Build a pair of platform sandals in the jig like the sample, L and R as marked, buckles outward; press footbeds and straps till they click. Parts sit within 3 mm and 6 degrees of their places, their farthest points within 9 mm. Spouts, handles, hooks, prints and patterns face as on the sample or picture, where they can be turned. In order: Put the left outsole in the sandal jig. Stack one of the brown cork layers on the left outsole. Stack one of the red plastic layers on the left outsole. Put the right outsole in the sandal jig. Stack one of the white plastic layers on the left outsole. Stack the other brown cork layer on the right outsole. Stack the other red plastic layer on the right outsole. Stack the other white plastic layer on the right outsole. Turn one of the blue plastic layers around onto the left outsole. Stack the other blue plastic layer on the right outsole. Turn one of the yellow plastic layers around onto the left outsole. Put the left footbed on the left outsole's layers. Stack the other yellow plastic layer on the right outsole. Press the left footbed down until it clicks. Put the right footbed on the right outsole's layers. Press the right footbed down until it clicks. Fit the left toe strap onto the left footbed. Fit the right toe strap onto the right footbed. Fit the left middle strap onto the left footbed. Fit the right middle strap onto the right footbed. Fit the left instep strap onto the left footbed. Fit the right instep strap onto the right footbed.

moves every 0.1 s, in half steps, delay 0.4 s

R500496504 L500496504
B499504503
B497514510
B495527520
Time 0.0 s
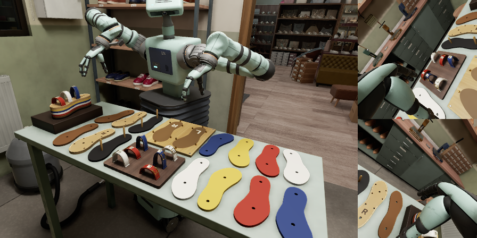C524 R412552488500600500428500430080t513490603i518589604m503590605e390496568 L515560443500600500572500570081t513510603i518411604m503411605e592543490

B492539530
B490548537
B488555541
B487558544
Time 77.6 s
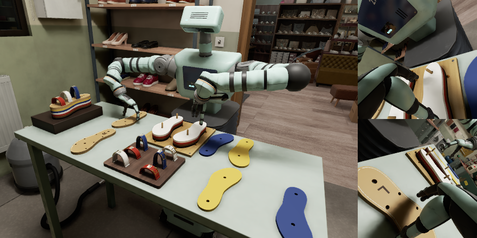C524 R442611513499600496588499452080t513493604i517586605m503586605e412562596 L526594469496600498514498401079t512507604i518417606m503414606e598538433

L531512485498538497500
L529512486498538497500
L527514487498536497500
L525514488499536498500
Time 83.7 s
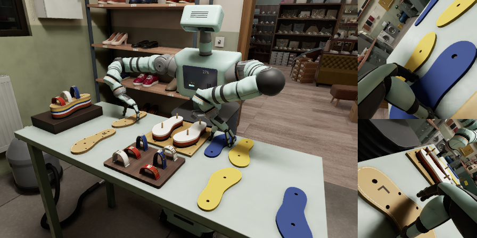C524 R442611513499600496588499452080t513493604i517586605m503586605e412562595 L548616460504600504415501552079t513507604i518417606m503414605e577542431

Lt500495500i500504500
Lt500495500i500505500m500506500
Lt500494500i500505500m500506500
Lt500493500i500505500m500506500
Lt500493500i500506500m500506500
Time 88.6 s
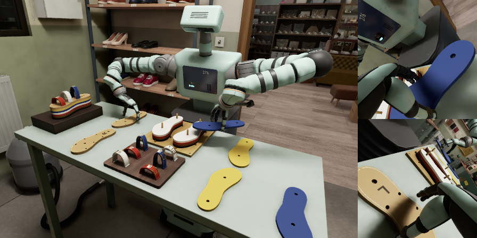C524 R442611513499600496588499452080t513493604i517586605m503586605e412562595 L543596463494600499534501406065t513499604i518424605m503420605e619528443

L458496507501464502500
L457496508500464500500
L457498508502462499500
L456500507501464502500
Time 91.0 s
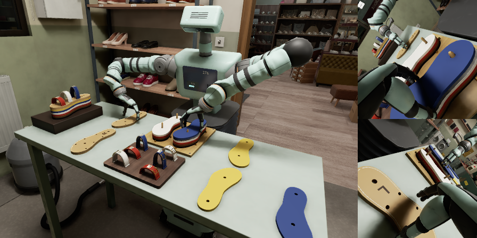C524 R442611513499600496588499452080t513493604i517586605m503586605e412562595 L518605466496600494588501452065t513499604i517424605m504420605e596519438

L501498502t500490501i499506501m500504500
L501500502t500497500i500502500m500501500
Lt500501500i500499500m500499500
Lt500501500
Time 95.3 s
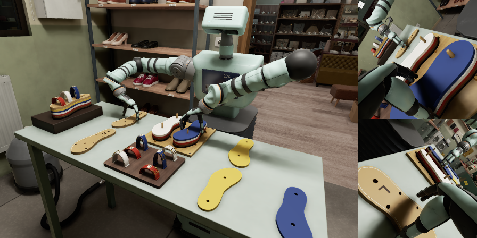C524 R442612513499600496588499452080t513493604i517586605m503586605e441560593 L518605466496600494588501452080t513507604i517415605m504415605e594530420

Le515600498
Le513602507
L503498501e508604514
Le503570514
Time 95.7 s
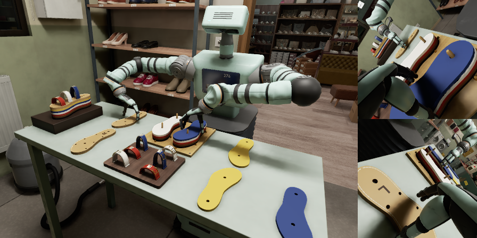C524 R442611513499600496588499453080t513493604i517586605m503586605e441560593 L518605466496600494588500452080t513507604i517415605m504415605e599550416

hold
hold
hold
hold
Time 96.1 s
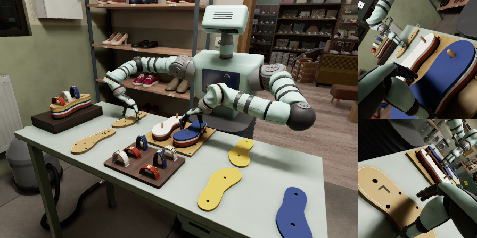C524 R442611513499600496588499453080t513493604i517586605m503586605e441560593 L518605466496600494588501452080t513507604i517415605m504415605e601570419

Lm500499500
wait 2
L503496501
L503484501
L503466498
L516456480
L531452453
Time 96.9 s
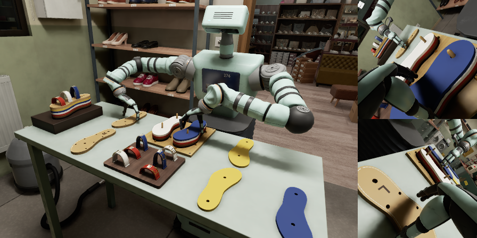C524 R442611513499600496588499453080t513493604i517586605m503586605e441559593 L518605466496600494588501452080t513507604i517415605m504414605e601570419

L546462431
L556476416
L559486409e586494509
L559492409
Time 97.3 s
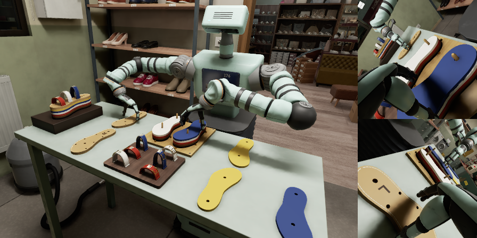C524 R441612513499600496588499453080t513493604i517586605m503586605e441559593 L521597461496600494588501452080t513507604i517415605m504414605e606563417

L558498408
L558500408501500497500
L559500409
L559500409
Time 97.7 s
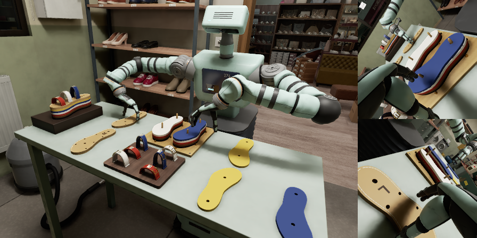C524 R442611513499600496588499452080t513493604i517586605m503586605e441560593 L531593444495600494588501452080t513507604i517415605m504414605e625560419

L558502408
L558504408
L558506408
L557506410
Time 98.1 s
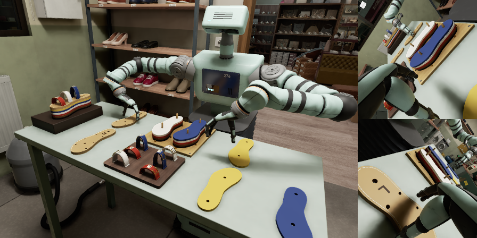C524 R442611513499600496588499452080t513493604i517586605m503586605e441560593 L544594423496600495588501452080t513507604i517415605m504414605e638558423

L557508410501500497500
L557510410
L557514410
L556518409
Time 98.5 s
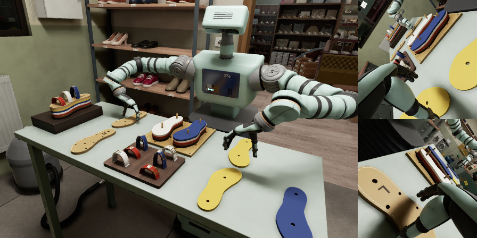C524 R442611513499600496588499452080t513493604i517586605m503586605e441560593 L557595402496600495587501452080t513507604i517415605m504414605e642558425

L554526412
L551536416
L540544436
L526550460
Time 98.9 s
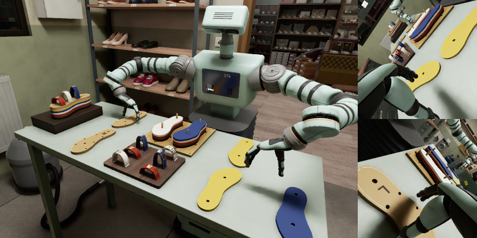C524 R442611513499600496588499453080t513493604i517586605m503586605e441560593 L570598382496600496587502451080t513507604i517415605m504414605e638560423

L513542481
L503530496
L501516502
hold
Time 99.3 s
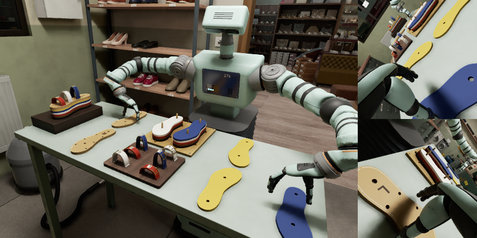C524 R442611513499600496588499452080t513493604i517586605m503586605e441560593 L580607366496600496587502452080t513507604i517415605m504414605e627564420

hold
L499498503502500499500
hold
L501500502
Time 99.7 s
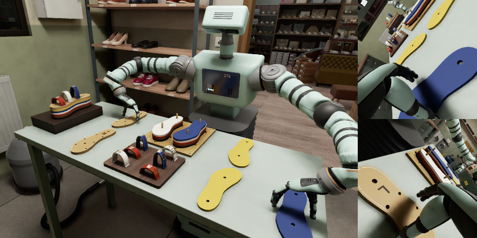C524 R442611513499600496588499453080t513493604i517586605m503586605e441560593 L581613364497600496588501452080t513507604i517415605m504414605e626566420

L503508501
L504514503
L502514503
L502508503
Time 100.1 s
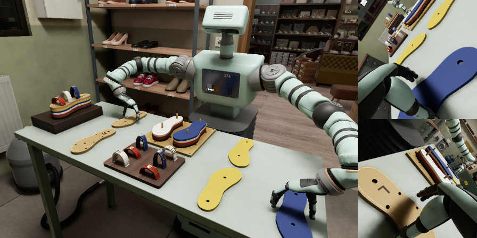C524 R442611513499600496588499453080t513493604i517586605m503586605e441560593 L581613364497600497587501452080t513507604i517415605m504414605e625566420

L501502502
hold
hold
Lt500495500i500505500m500504500
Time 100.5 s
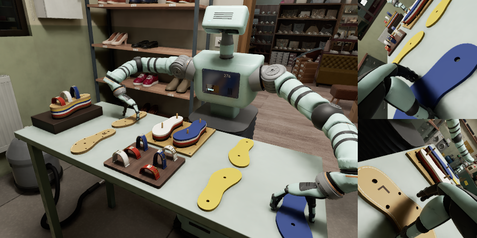C524 R442611513499600496588499453080t513493604i517586605m503586605e441560593 L581616364497600497588501452080t513507604i517415605m504414605e624567420

L500502500t500494500i500506500m500505500
Lt500494500i500505500m500506500
L501502502t500493500i500506500m500506500
Lt500493500i500506500m500506500
Lt500493500i500506500m500506500
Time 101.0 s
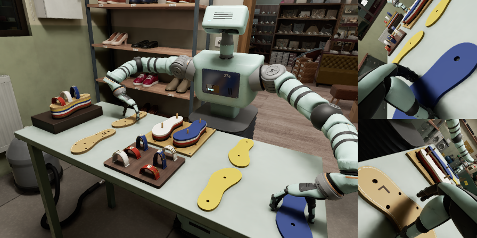C524 R442611513499600496588499453080t513493604i517586605m503586605e441560593 L581616364497600497588501452077t513505604i517418605m504414605e624567420

Lt500498500i500502500m500501500
L501500502t500494501i500504501m500502501
L502490503t500489501i500507501m500503501
L500476504t500485501i500509501m500504501
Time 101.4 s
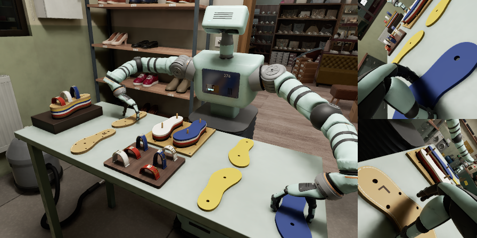C524 R442611513499600496588499453080t513493604i517586605m503586605e440560593 L581616364497600496588501452066t513501604i517423605m504420605e624567420

L493456516m500505500
L481442531t500487500
L465444552e539476508
L449450568
L443460578
